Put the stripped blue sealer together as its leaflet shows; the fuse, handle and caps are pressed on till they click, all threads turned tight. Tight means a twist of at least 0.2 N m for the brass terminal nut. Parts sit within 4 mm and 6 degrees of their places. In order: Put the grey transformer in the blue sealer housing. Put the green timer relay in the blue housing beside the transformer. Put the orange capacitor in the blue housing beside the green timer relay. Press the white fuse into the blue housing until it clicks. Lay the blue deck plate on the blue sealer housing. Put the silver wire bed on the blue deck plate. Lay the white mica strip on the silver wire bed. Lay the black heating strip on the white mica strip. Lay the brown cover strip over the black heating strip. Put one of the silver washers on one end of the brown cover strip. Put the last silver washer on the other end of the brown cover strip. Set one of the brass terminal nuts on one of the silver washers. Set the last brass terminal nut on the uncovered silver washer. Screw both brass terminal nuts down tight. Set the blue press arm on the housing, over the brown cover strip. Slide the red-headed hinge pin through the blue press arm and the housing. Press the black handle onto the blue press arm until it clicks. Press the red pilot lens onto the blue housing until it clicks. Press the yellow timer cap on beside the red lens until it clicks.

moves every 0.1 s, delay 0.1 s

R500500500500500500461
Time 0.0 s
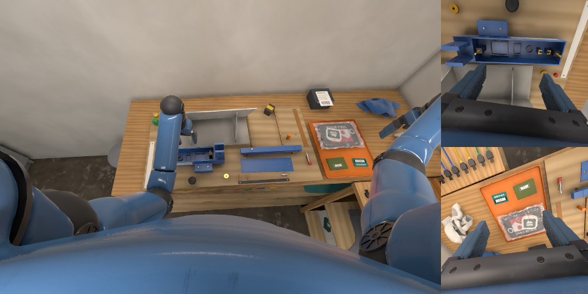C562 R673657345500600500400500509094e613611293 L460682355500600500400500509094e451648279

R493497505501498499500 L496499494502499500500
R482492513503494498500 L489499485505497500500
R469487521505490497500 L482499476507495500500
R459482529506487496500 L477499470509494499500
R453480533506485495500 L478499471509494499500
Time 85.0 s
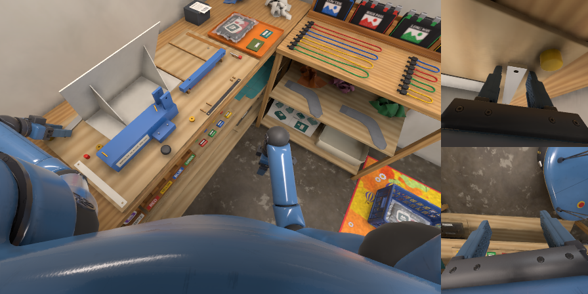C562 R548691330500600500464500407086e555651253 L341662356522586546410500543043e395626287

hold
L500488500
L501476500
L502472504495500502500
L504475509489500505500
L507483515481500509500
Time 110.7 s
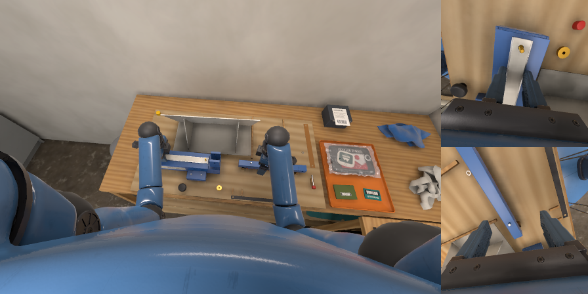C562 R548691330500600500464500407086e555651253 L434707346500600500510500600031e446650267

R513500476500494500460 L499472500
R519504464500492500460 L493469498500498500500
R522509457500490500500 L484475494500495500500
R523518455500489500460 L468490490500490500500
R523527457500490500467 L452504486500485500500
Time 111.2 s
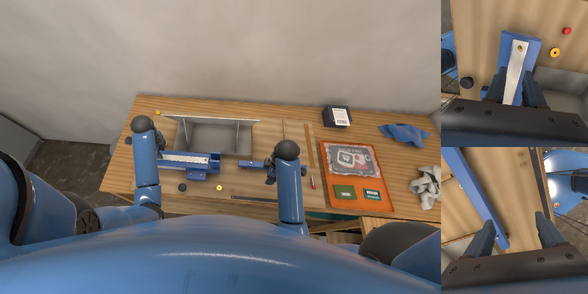C562 R556693316500600500475500403063e556651237 L430695345500600500506500600031e445650268

R520532462500491499500 L445510484500483500500
R516534468500492499500 L446511485500483500500
R510530480 L457509488499486500500
R505523492500498500500 L471506492500491501500
R502512498 L486502497500496501500
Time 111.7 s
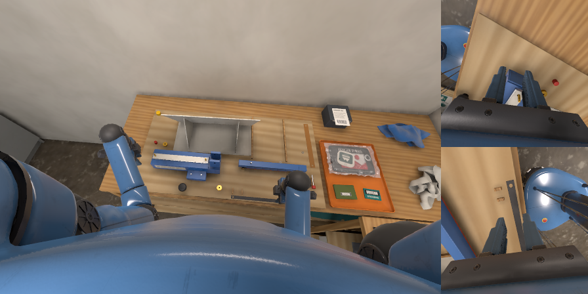C562 R566710297500600500490500400030e551648219 L404699338501600500477500597031e441650268

hold
R500500500 L500500500
hold
hold
hold
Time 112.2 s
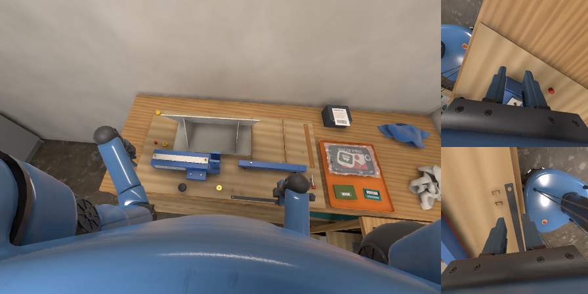C562 R566713296500600500491500400030e551648218 L400700336500600500474500597031e440650268

hold
hold
hold
R500508500
R500516500
R500520500
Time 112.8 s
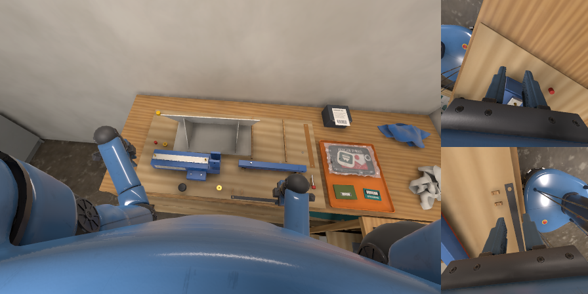C562 R566714297500600500491500400030e551648218 L400700337500600500474500597031e440650268

R500520500
R500517500
R500513500
R500507500
R500502500
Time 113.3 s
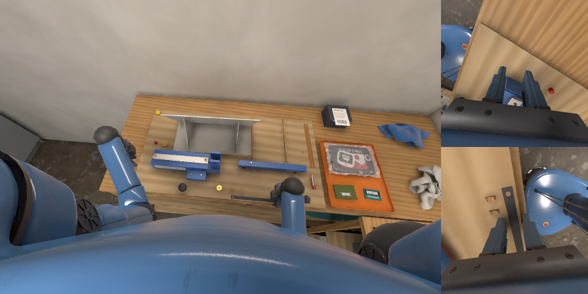C562 R566724297500600500491500400030e551648220 L400700337500600500474500597031e440650268

hold
R500501499499500500470
hold
hold
hold
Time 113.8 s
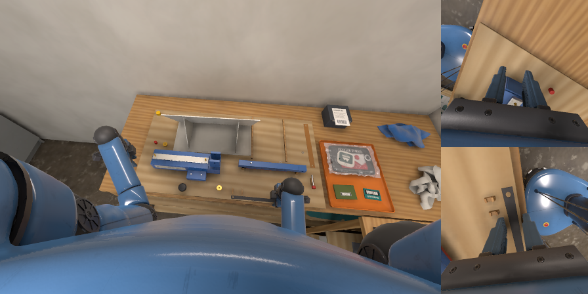C562 R566724297500600500491500400030e551648220 L400700337500600500474500597031e440650268

hold
hold
hold
hold
R500489500
R498477501500500500500
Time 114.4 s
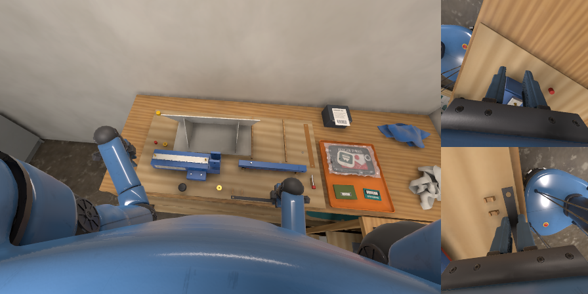C562 R566724297500600500491500400015e551648220 L400700337500600500474500597031e440650268

R490476502501500500500
R478481504503500501500
R462487508505500503500
R449490511506500504500
R442491513507500505500
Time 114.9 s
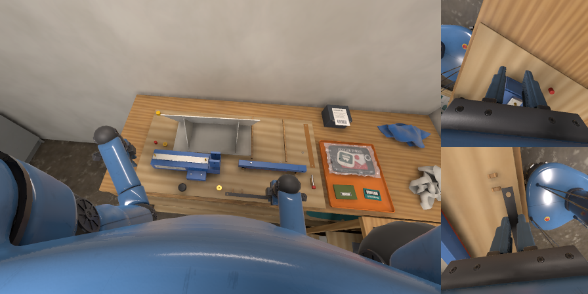C562 R556714299499600504491504400015e555647217 L400700337500600500474500597031e440650268

R439491514507500506500
R439490515507500505500
R440490516506500505500
R440490517506500505500
R440489518505500505500
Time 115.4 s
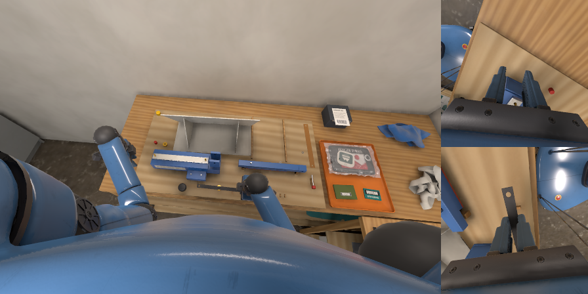C562 R523709306491598517490516402015e565649225 L400700337500600500474500597031e440650268

R441489520503500505500
R442489522503500505500
R442489524502500505500
R443489525501499504500
R444488525501499504500
